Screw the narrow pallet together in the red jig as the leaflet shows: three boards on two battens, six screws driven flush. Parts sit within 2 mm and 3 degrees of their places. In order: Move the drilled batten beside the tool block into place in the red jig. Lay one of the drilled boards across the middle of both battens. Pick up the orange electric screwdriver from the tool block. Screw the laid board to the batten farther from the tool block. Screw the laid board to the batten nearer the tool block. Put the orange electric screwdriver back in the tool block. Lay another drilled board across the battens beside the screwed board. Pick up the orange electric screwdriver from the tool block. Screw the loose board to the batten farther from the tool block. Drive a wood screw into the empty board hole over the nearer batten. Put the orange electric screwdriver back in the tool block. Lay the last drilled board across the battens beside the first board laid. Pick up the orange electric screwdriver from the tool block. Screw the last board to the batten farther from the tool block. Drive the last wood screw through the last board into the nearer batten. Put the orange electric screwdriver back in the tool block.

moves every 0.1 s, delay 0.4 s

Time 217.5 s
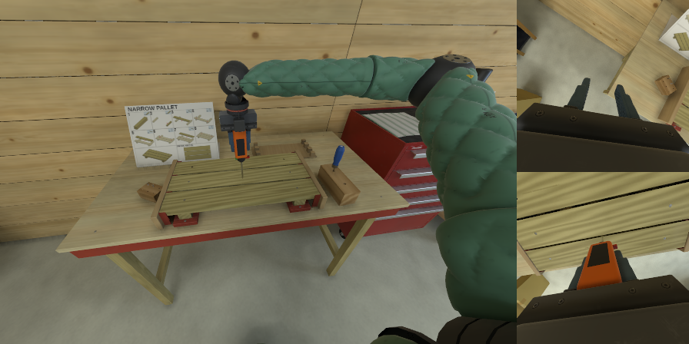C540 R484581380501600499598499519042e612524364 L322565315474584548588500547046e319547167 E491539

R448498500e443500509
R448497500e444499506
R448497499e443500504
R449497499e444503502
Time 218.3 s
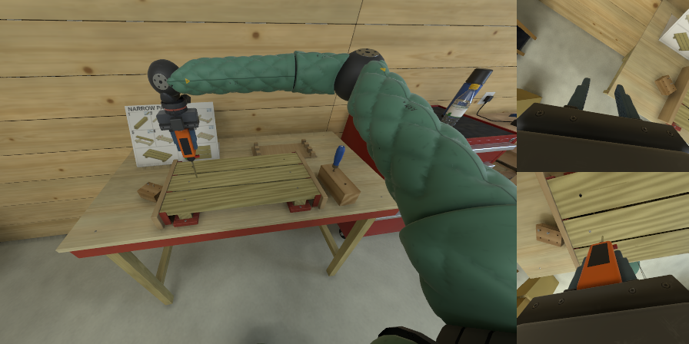C540 R439581381501600499598499519042e567522373 L322565315474584548588500547046e320547167 E491539

R453499500
R456502500
R464503500
R472503500
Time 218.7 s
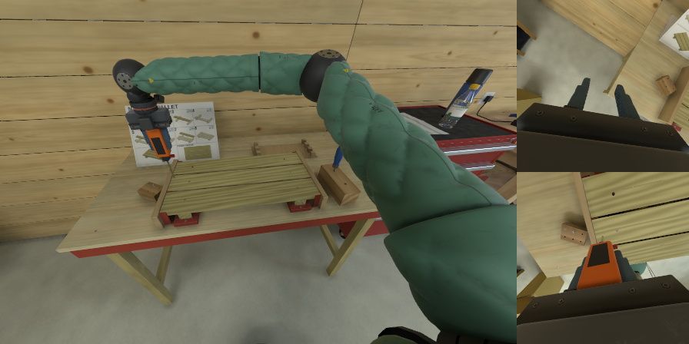C540 R416581381501600498598500519042e545522372 L322565315474584548588500547046e320547167 E491539

R483503500
R490503500
R496501500500500500500
hold
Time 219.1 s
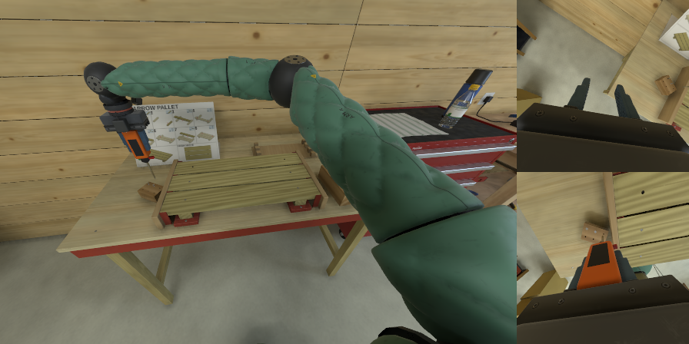C540 R398583381501600498598500519042e526525369 L323565315474584548588500547046e320547167 E491539

hold
R501497499
hold
hold
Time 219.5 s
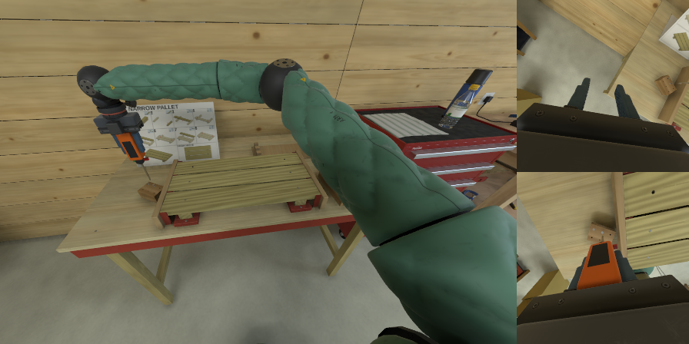C540 R393585381501600498598500519042e520526367 L323565315474584548588500547046e320547167 E491539

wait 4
R501504500
R501509501
R501512502
R502511502
R502508500
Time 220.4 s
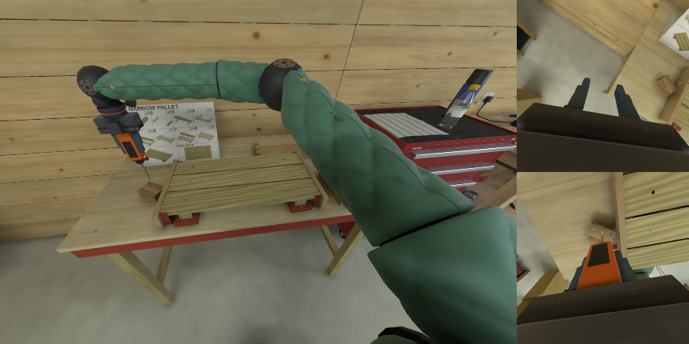C540 R393585381501600499598500519042e520526367 L323565315474584548588500547046e320547167 E491539

R501504499
R501503499
R501504499
hold
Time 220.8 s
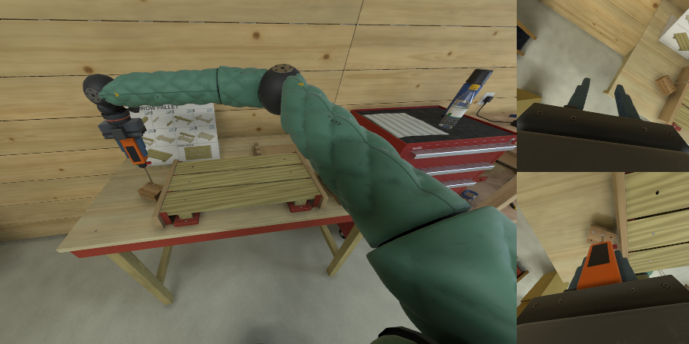C540 R393590382501600498598499519042e519530368 L323565315474584548588500547046e320547167 E491539

hold
hold
hold
hold
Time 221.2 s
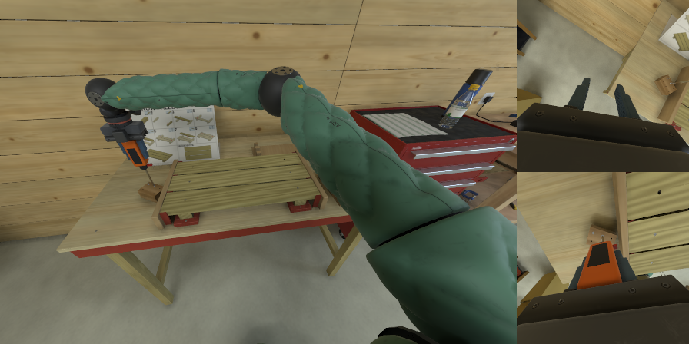C540 R393592383500600499598500519042e519531368 L323565315474584548588500547046e320547168 E491539

hold
R502486499
R502471499
R502460499
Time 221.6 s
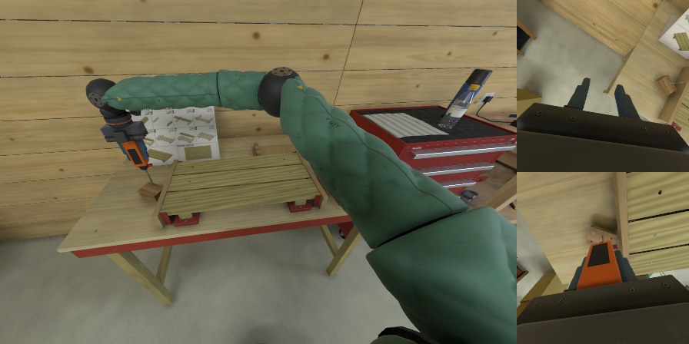C540 R393592383501600498598500519042e519531368 L323565316474584548588500547046e320547168 E491539

R504461501
R513469514
R522478529
R528484538
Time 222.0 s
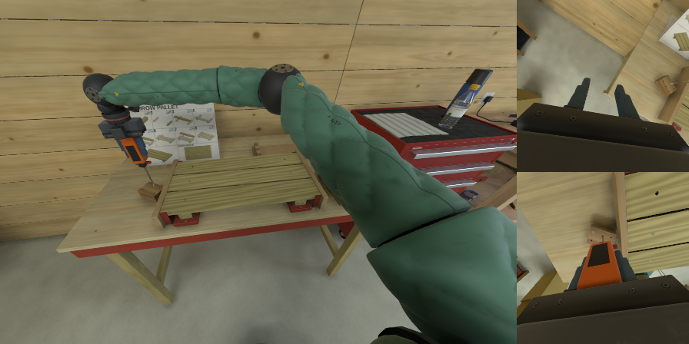C540 R393587383501600498598500519042e519528367 L323565316474584548588500547046e320547167 E491539

R531486539
R534486534
R534486526
R535488518
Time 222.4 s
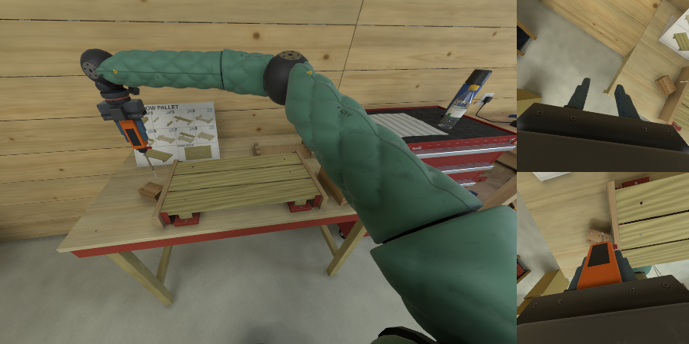C540 R398575389501600499598500519042e523523368 L323565316474584548588500547046e320547168 E491539

R535492512
R532496506
R528498502
R520499499
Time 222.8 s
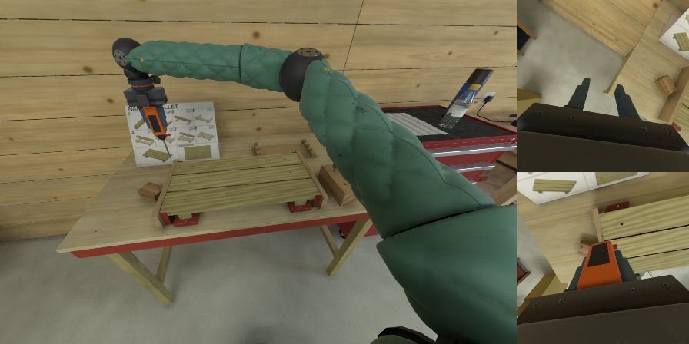C540 R411570404500600498598500519042e534521369 L323565315474584548588500547046e320547167 E491539

R514500497
hold
hold
R501497499
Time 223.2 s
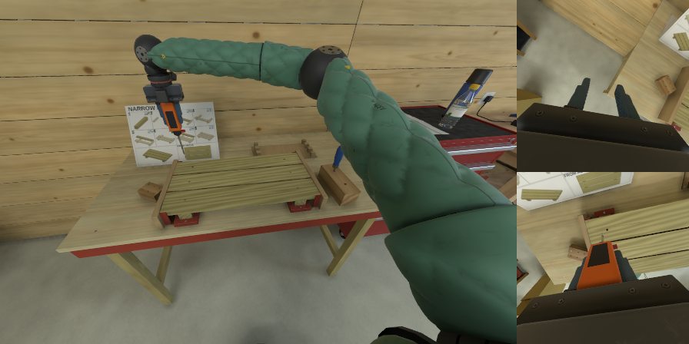C540 R424569407500600499598500519042e546521372 L322565315474584548588500547046e320547167 E491539

hold
hold
hold
hold
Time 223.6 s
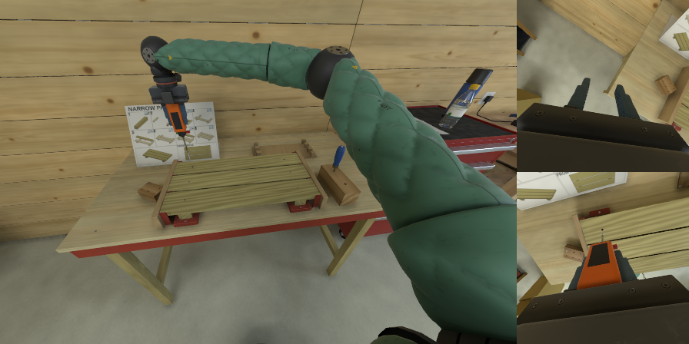C540 R427570407501600499598500519042e549521372 L322565315474584548588500547046e320547167 E491539

R502497499
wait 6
R500510501
R500521502
R500519502
R501507501
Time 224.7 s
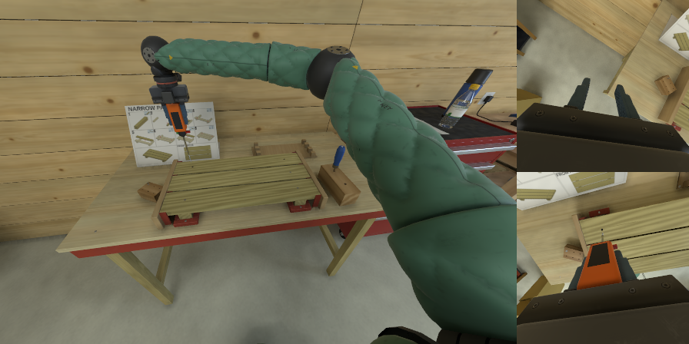C540 R428570407501600498598500519042e550521372 L322565315474584548588500547046e320547167 E491539

R502502499
R502502498
hold
hold
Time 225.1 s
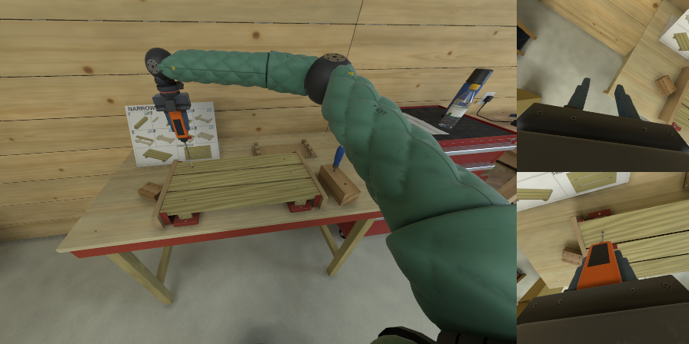C540 R427577408501600498598500519042e549524373 L322565315474584548588500547046e320547167 E491539

hold
R501502499
R502507499
R502509499
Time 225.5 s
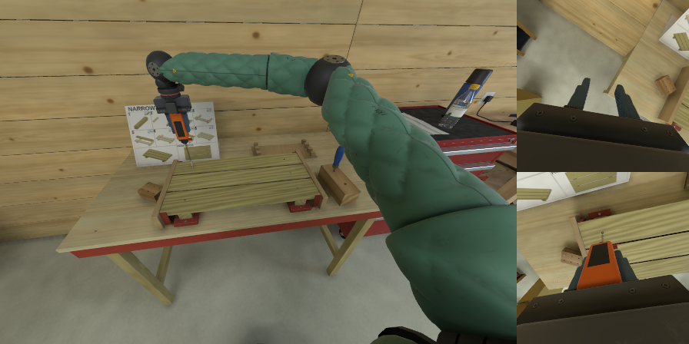C540 R427578408501600499598500519042e549525373 L322565315474584548588500547046e320547167 E491539

R501508499
R501507499
R501506498
hold
R502505499
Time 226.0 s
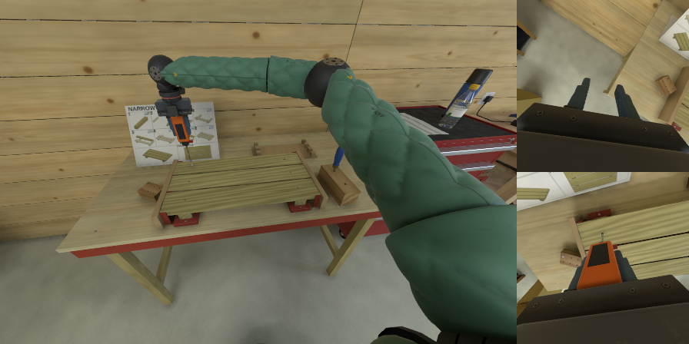C540 R427582408501600499598500519042e550527374 L322565315474584548588500547046e320547167 E491539

hold
hold
R501505499
hold
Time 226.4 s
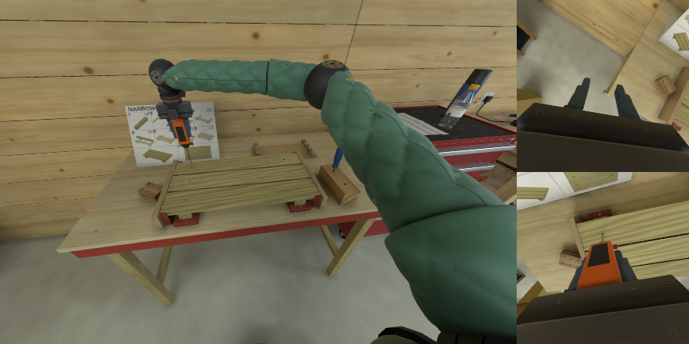C540 R427583408500600499598500519042e549528374 L322565315474584548588500547046e320547167 E491539

R501505499
hold
R501505499
hold
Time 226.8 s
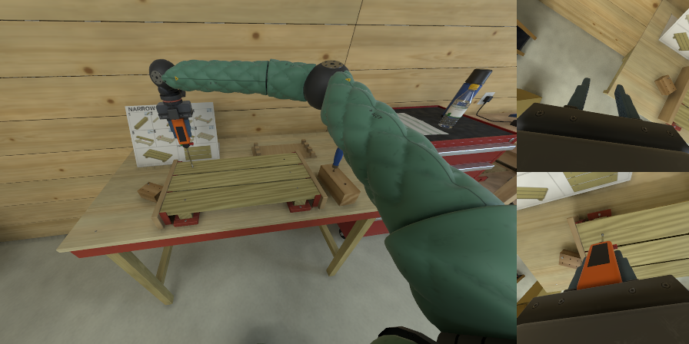C540 R427583408501600499598500519042e549528374 L322565316474584548588500547046e320547168 E491539

hold
R501505499
hold
hold
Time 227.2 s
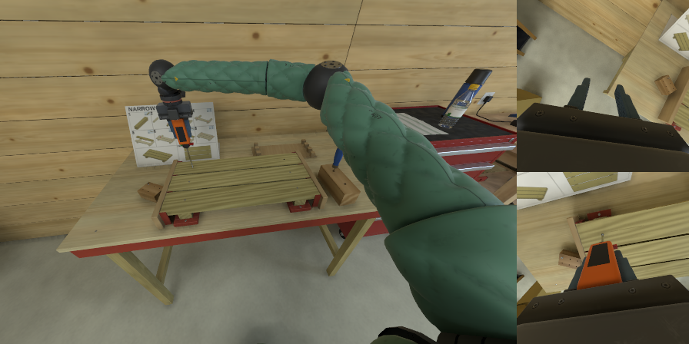C540 R427584409501600499598499519042e549528374 L322565316474584548588500547046e320547168 E491539

R502505499
hold
R501505499
hold
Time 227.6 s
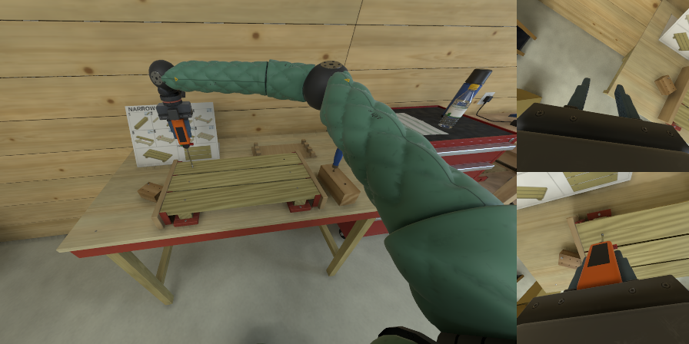C540 R427584409501600499598499519042e549528374 L322565316474584548588500547046e320547168 E491539

R501505499
hold
hold
R501505499
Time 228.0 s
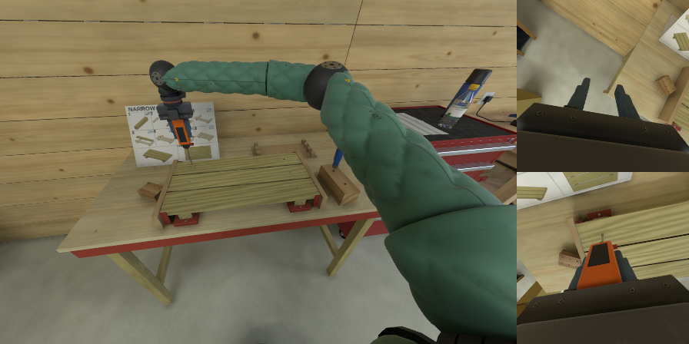C540 R427584409501600499598499519042e549529374 L322565316474584548588500547046e319547168 E491539

hold
hold
R501505499
hold
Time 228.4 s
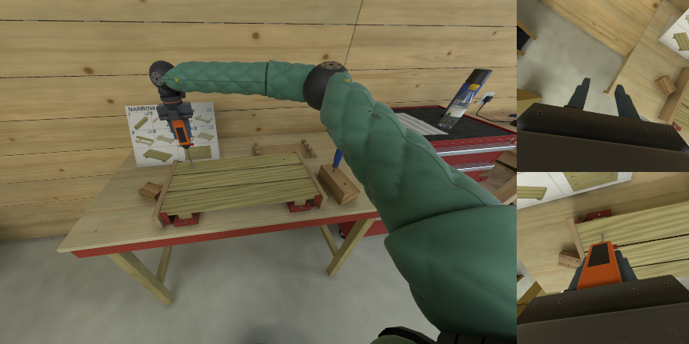C540 R427584409501600499598499519042e549529374 L322565316474584548588500547046e320547168 E491539

R502506499
hold
hold
R501506499
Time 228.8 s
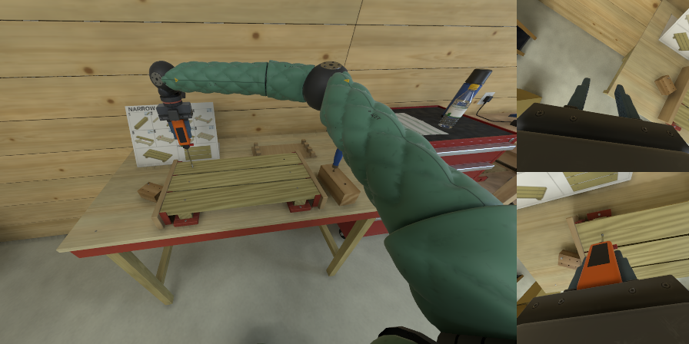C540 R427585409501600499598499519042e549529374 L322565316474584548588500547046e320547168 E491539

hold
hold
hold
R501506499
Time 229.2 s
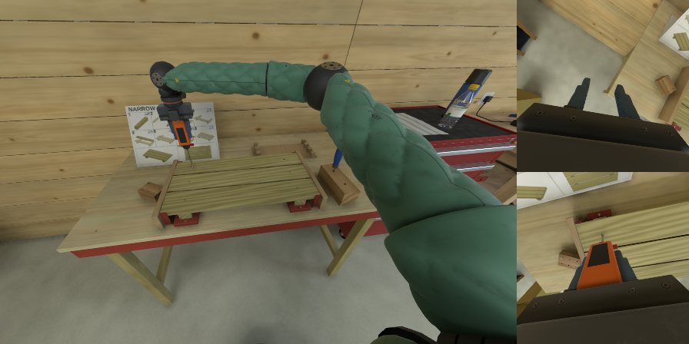C540 R427585409501600499598499519042e549529375 L322565316474584548588500547046e319547168 E491539

hold
hold
R501506499
hold
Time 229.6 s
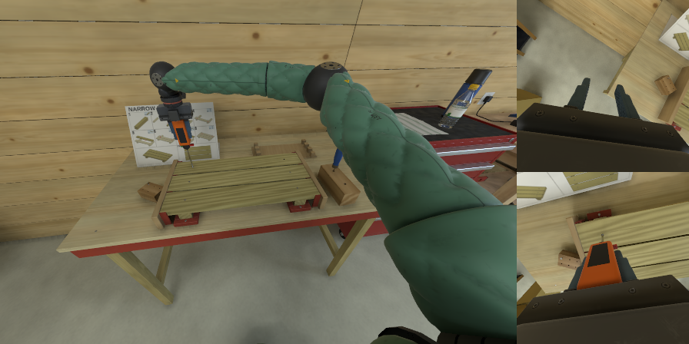C540 R427585409501600499598499519042e549529375 L322565316474584548588500547046e319547168 E491539

hold
R502506499
hold
R501506499
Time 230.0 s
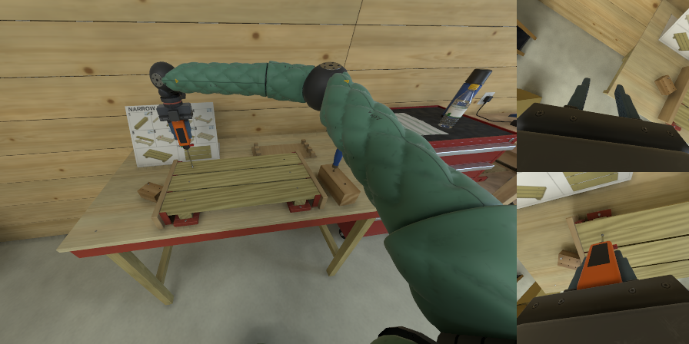C540 R427585409501600499598499519042e549529375 L322565316474584548588500547046e319547168 E491539

hold
R501506499
hold
hold
